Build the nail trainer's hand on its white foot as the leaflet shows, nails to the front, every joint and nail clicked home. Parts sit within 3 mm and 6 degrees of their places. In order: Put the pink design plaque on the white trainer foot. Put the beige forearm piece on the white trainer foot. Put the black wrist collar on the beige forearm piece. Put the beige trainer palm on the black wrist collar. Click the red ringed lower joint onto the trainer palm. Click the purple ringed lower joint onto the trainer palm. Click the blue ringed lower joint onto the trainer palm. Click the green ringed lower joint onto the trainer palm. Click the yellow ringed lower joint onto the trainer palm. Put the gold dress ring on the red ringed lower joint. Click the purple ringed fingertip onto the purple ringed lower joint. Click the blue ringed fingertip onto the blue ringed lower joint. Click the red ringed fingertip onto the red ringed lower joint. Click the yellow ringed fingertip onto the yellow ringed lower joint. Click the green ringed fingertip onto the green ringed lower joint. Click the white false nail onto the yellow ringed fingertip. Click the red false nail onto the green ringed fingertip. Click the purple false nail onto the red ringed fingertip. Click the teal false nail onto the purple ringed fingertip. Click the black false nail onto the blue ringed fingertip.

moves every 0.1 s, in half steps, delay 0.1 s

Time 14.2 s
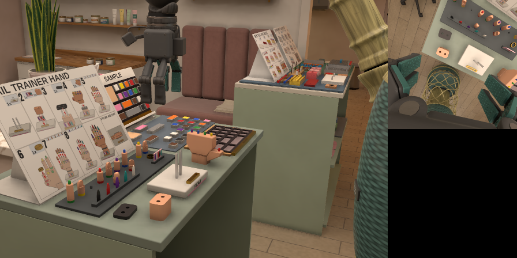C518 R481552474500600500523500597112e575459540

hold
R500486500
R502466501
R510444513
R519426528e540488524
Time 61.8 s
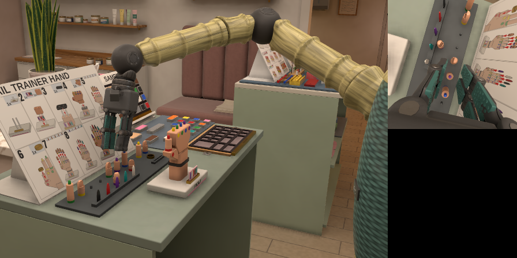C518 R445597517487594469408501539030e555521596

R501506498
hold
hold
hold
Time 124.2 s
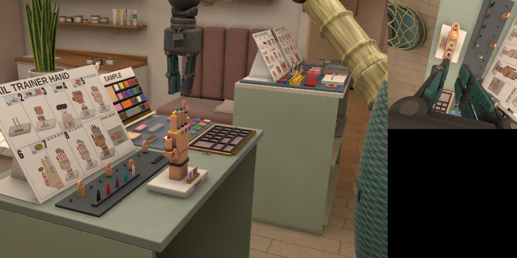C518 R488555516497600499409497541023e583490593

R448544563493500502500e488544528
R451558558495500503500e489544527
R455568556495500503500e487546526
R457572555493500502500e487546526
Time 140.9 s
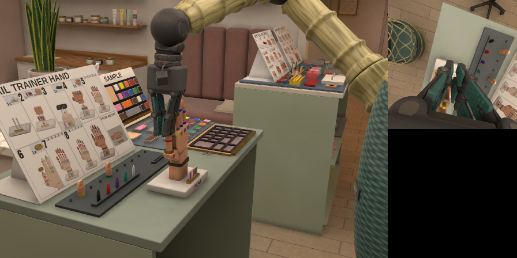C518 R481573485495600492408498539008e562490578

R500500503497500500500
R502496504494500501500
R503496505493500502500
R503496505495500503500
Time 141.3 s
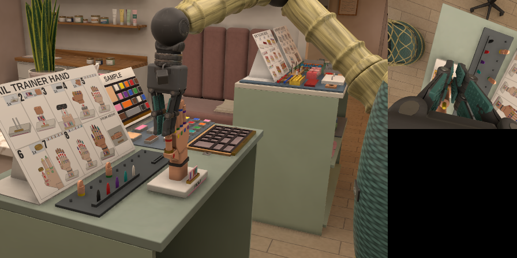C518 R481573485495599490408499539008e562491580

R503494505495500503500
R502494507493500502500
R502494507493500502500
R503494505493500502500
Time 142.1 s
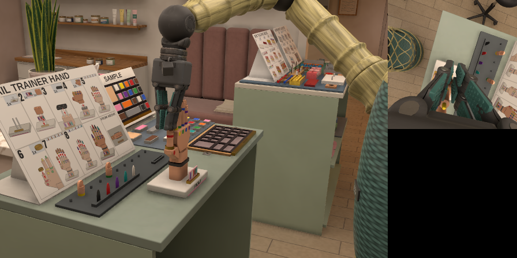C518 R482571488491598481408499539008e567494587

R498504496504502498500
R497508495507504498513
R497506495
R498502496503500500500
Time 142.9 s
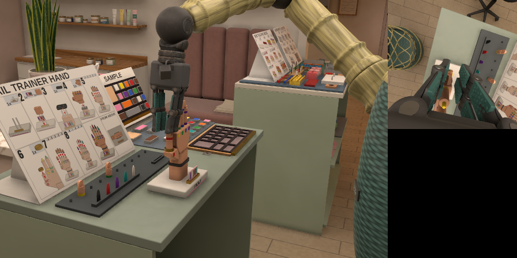C518 R482572487492598484408499540021e566493584

R496464499
R471462495504500498500e485492480
R441474491505500497503e460498463
R416502490507500495500e442506451
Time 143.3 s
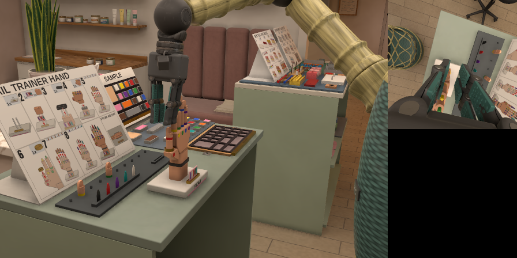C518 R479566487492599486408498540021e565491582

R408526491508500496500e431514443
R409544489508500496500e428524443
R412556489507500498503e429530444
R415564491508500499500e433534447
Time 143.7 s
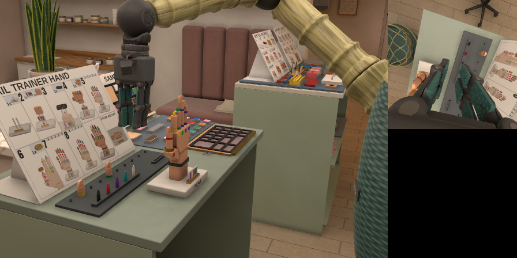C518 R460570485496599491408500540024e551494570

R419568492508500499500e434538448
R421568491507500498500e435544446
R422568492507500498503e438546446
R429566493507500501500e446546449
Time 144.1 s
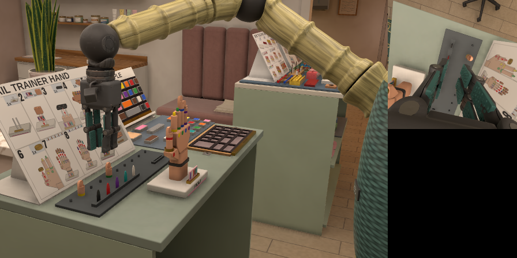C518 R442584483499600496408501540027e536503558

R443560495506500499500
R467550497
R487538500
R500520500
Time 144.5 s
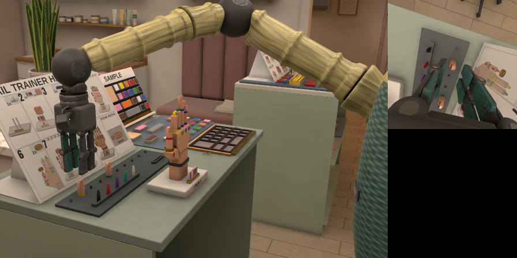C518 R430597482501600500408501540030e526512549

hold
R500500500
R500500500502500501500
R500502500502500501492
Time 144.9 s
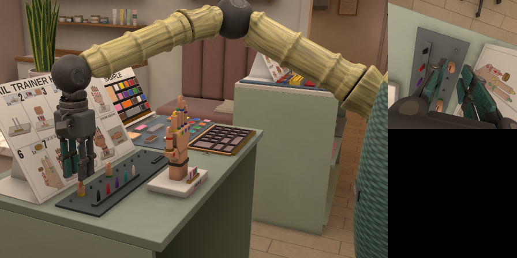C518 R430600482500600500408501540030e525513549

R501512498500496500500
R501524498500494500500
R500530500500496500500
R498526499500498500500e493516505
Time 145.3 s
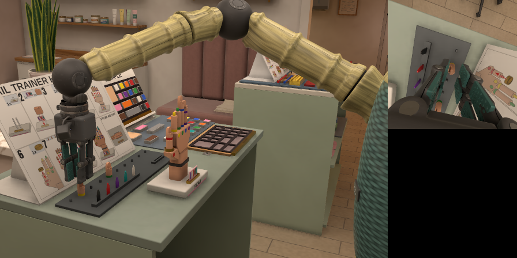C518 R430603482500600500407500537022e525514549

R500514497
hold
hold
R500500500500500500478
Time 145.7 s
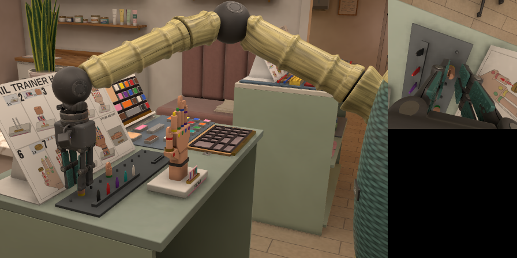C518 R430606482500600500407500537022e524516550

hold
hold
hold
hold
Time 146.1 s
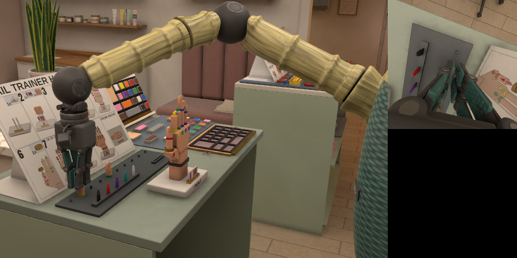C518 R430606482500600500407500537007e524516550

hold
R500482500
R504462501
R525442504
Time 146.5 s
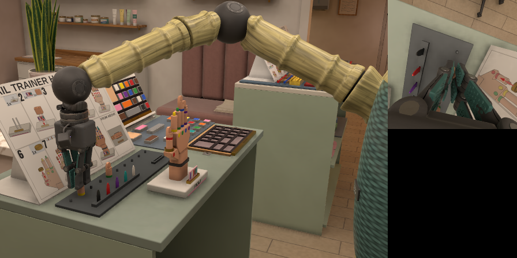C518 R430605482500600500407500537007e524516550

R546432506e537456527
R562428508500502500500e547452537
R570430512e553450539
R574432510e554450538
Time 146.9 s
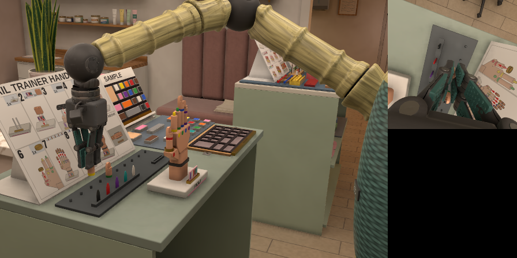C518 R438591483499600500407499537007e532506555

R575430511e555452536
R574430513501502498500e557454535
R574432513
R574432510500502497500
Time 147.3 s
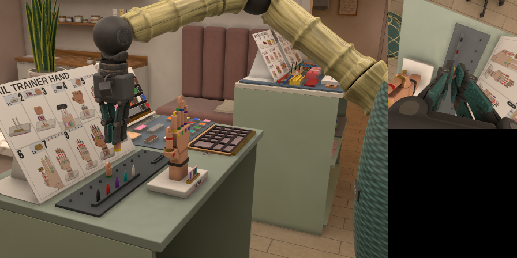C518 R454576486499600500408499538007e544495563

R574432510
R574430510e559468532
R573432512e558472530
R567438512500502497500e556474526
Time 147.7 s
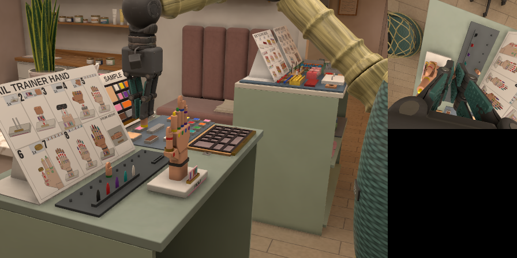C518 R470562488499600500408499539007e558487570

R559450509e548480523
R539482505501502498500e526492515
R517512501
R503518500
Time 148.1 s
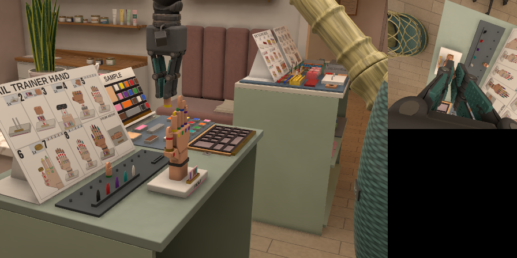C518 R483552490499600500408499540007e568482575

hold
hold
hold
R502500507
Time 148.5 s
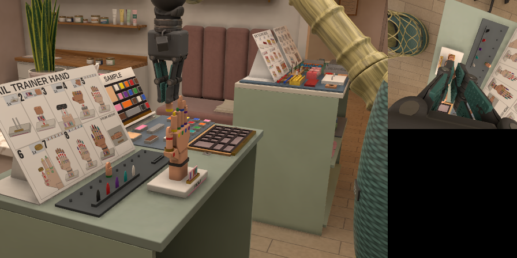C518 R483554491500600500409500541007e567483575

R507502513500498503500
R511502519
R511500519
R509500517502500501500
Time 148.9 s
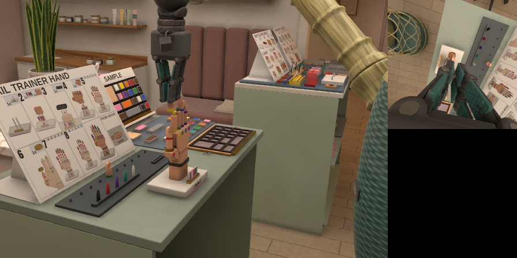C518 R484555493498600500408498540007e570483578

R508502516502498501500
R505506509
R500508503
R498510499
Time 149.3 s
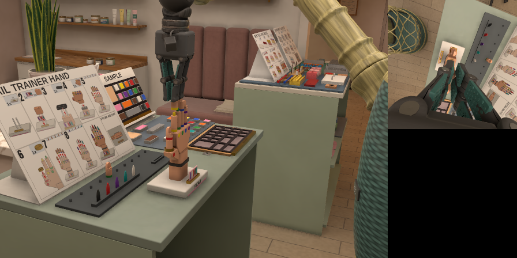C518 R486555496498600501408497539007e572484580

R500510497
R501510498
R500510500
R500508500
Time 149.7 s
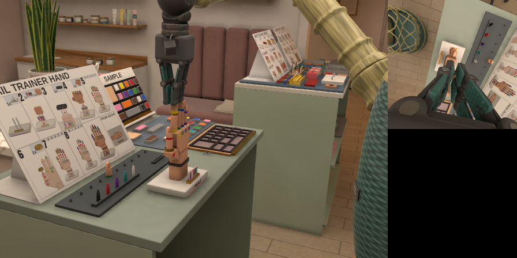C518 R486557496498600501408498539007e572484580

hold
hold
R500510500
R498514499
R498518499
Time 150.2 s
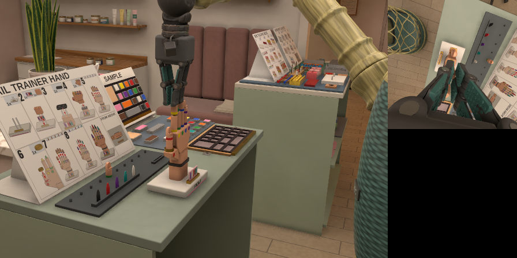C518 R486558496497600501408497539007e572484580

R500518500e492510504
R500516500
hold
hold
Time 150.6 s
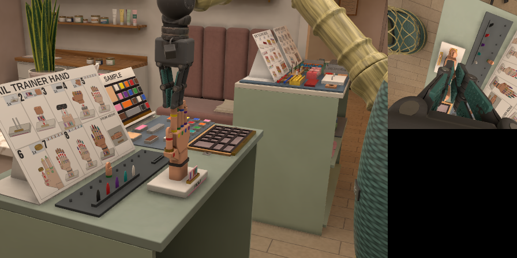C518 R486559496497600500408497539007e571485581

R499506502
R500500503
R502494501
R500490500
hold
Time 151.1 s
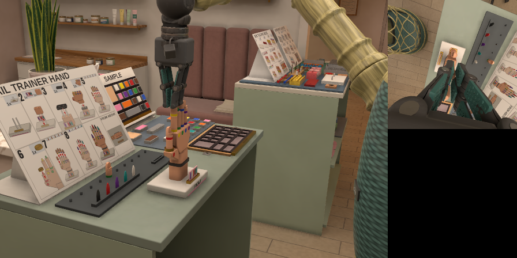C518 R486559496498600501408498539007e571485581

hold
hold
R501502498
R501506498500500500515
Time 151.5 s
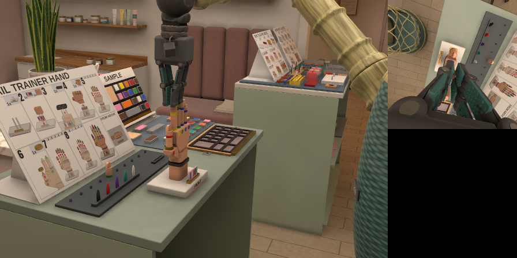C518 R486558496498600501408498539007e571484580

hold
hold
hold
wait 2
R500484500
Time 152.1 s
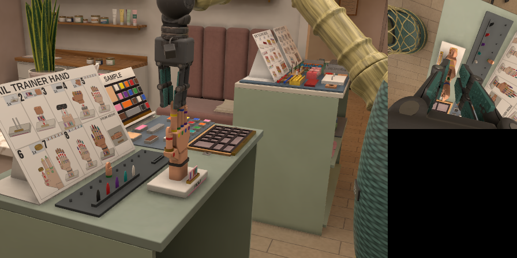C518 R486559496498600501408498539022e571485580

R497466500
R480460502495500503500
R458468508489500504503e491516511
R435496517483500505500e478536521
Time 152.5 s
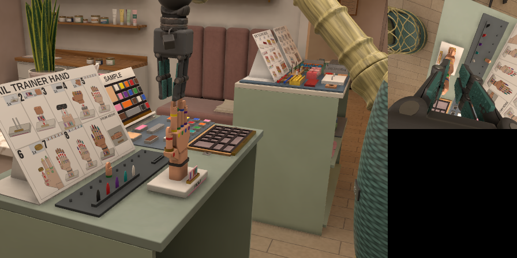C518 R484553496497600499408497539022e572483580

R420526521479500507500e470548525
R421550519478500508500e466554527
R429564515481500508500e466556527
R436572516484500508500e467558525
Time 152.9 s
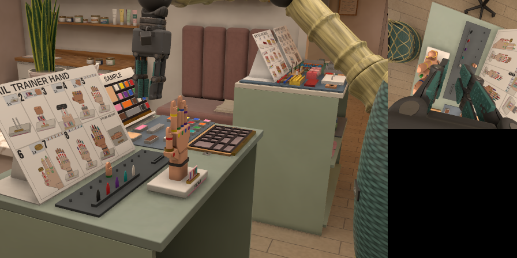C518 R469557500493599486408499539025e566493585

R439578516484500508503e470560525
R440578514484502508500e470560522
R442578512484502508500e469562519
R442578512484500508500e471564518
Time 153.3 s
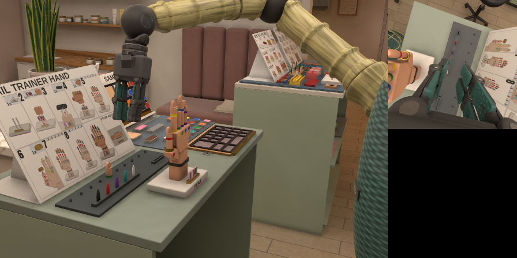C518 R455573504488596474408500539028e559505589

R443578514485500506500e472564516
R452572513488500506500e474558513
R463566509491500505503
R479550504493500505500
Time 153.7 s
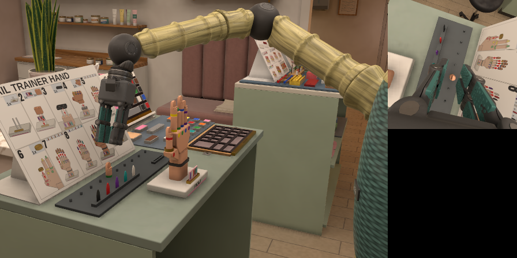C518 R443589507485592464408501539028e552519592

R494536501
R500518500
hold
hold
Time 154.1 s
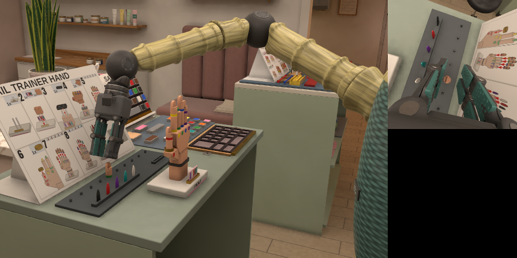C518 R440597508483591461408500539031e550524593

hold
hold
hold
R501512498500498500490
R501524498500496500500
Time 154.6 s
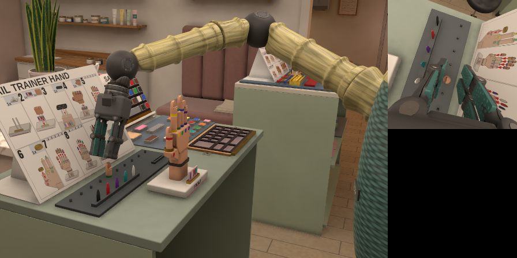C518 R440598508483591461408500539031e550524593

R501528498500496500500
R501522498
R501512498
hold
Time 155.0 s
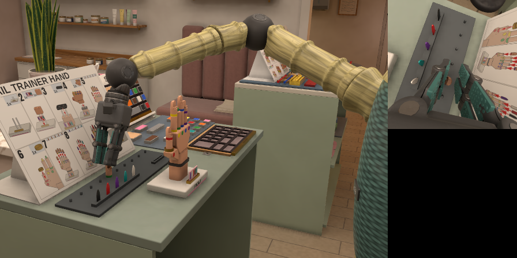C518 R440603507484591461407500537021e549526593

hold
R500500500500500500479
hold
hold
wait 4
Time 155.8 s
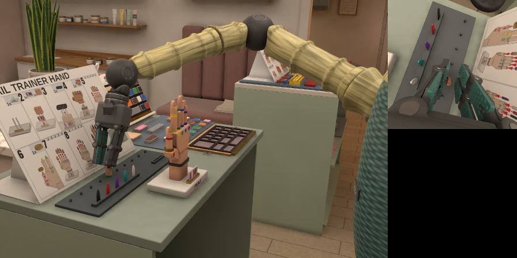C518 R440603508484591461407500537021e549526593

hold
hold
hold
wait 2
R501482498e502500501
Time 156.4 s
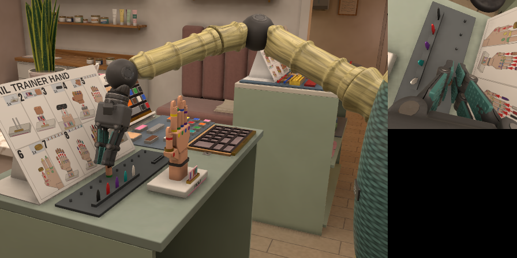C518 R440603508484591461407500537008e549526593

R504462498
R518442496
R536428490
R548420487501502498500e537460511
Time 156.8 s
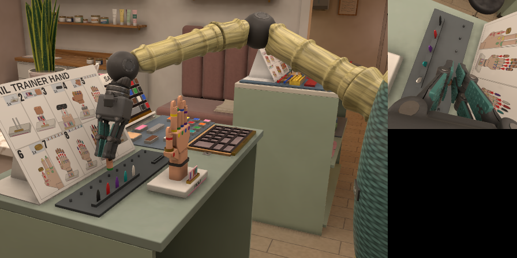C518 R442596507484590460407500537009e551523594

R555420485
R557422486
R557420486
R557418486500500500500e544466512
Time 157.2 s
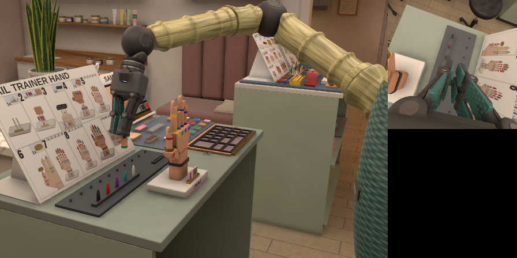C518 R453579505484591461408500538008e560514596

R557420486e543468511
R558422488500502497500e542468508
R558420485e542468505
R558418485e540468504
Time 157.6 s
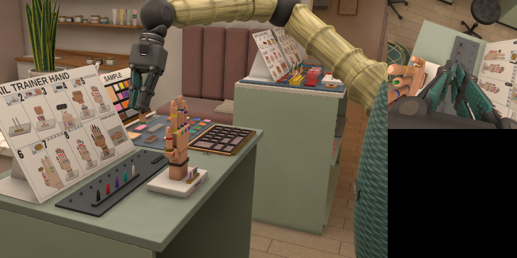C518 R466561502483591461408499539008e570506599

R557420486500500500500e542468502
R554428487e537472501
R546442488e530480501
R529476492
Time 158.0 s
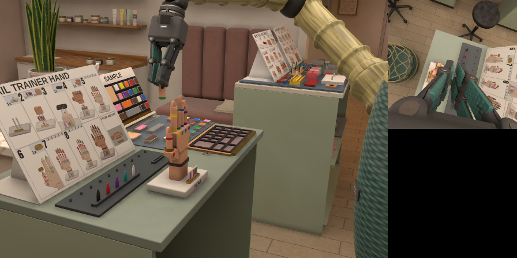C518 R478544499482591461408499540008e580499599

R511510496
R501516498
hold
R501500498
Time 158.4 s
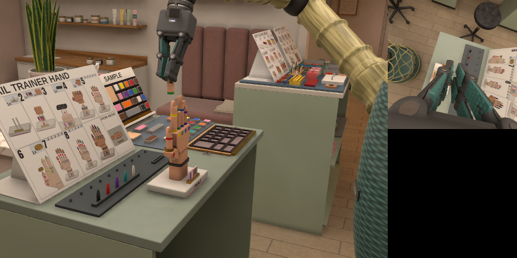C518 R482543498483591461408500540008e582499600

R501500498500502500500
hold
hold
R516504502502496501500
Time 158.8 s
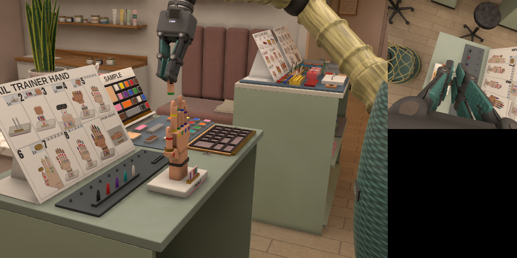C518 R482543498483591461409500540008e582499600

R528508507503494502500
R522516507
R510524503500498500500
R501528498
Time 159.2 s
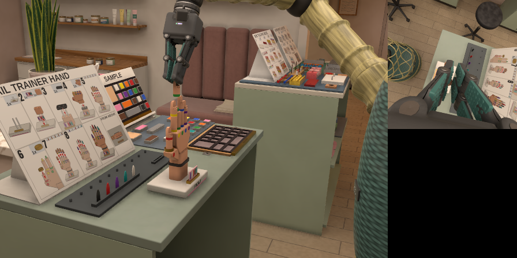C518 R486545499482591462408498538008e585499602

R498526499
R501520498
R501514498e497510508
R500512500
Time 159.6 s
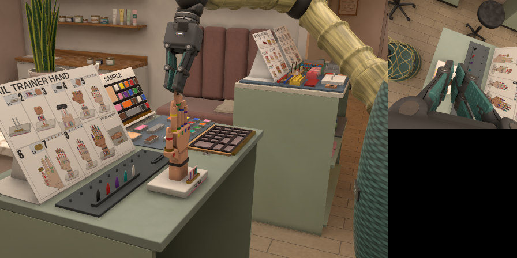C518 R486551499483591462407499537008e584501603

R500512500
R501512498
R501514498
R498518499
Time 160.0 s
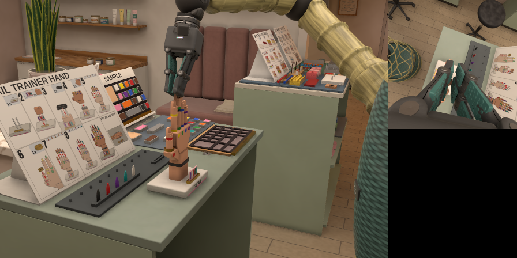C518 R487553499483591462407498537008e584502604

R497520500
R498518499
hold
hold
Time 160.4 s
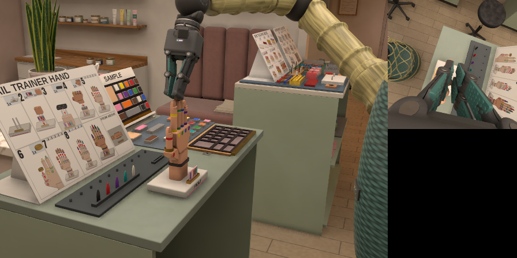C518 R487554499483591461407498537008e584503604

hold
R500506500
R500500500
R498496499
R498490499
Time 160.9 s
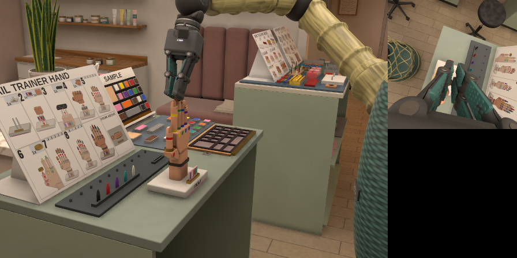C518 R487554499483591462407498537008e584503604

hold
hold
hold
R500502500500502500500
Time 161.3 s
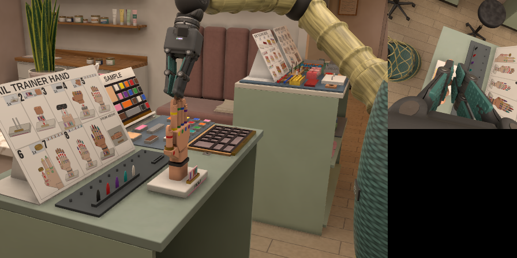C518 R486553499483591462407499537008e584502604

R500506500500506500513
hold
hold
hold
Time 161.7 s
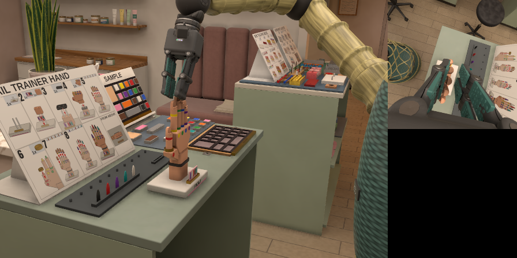C518 R486554499482591462408499540021e584502604

hold
hold
R501482498
R496466499500500500503
R468464505e484496488
